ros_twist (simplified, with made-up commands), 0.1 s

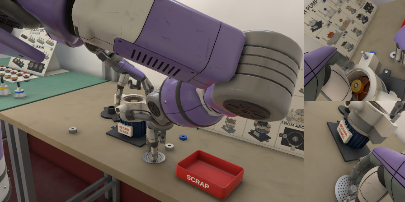R 389 -138 19, 0 0 -100, 77 64 0, 35, tips 15 21 124, 24 72 125, 7 72 125, -10 40 65. L 469 3 126, 0 1 -100, -77 64 0, 83, tips 15 1 125, 24 -98 127, 6 -96 125, -10 -40 62. Base. Camera -167 -525 416, 77 55 -33, 59 -81 3

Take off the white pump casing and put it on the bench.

right_twist: {linear: {x: 0.000, y: 0.000, z: 0.060}, angular: {x: 0.00, y: 0.00, z: 0.00}}
right_gripper: {position: 0.036}
right_thumb: {thumb_x: 0.000, thumb_y: 0.000, thumb_z: 0.000}
right_index: {index_x: 0.000, index_y: 0.000, index_z: 0.000}
right_middle: {middle_x: 0.000, middle_y: 0.000, middle_z: 0.000}
right_ring: {ring_x: 0.000, ring_y: 0.000, ring_z: 0.000}
left_twist: {linear: {x: 0.001, y: 0.002, z: 0.076}, angular: {x: 0.00, y: 0.00, z: 0.00}}
left_gripper: {position: 0.068}
left_thumb: {thumb_x: 0.000, thumb_y: 0.000, thumb_z: 0.000}
left_index: {index_x: 0.000, index_y: 0.000, index_z: 0.000}
left_middle: {middle_x: 0.000, middle_y: 0.000, middle_z: 0.000}
left_ring: {ring_x: 0.000, ring_y: 0.000, ring_z: -0.016}
cmd_vel: {linear: {x: 0.000, y: 0.000}, angular: {z: 0.00}}
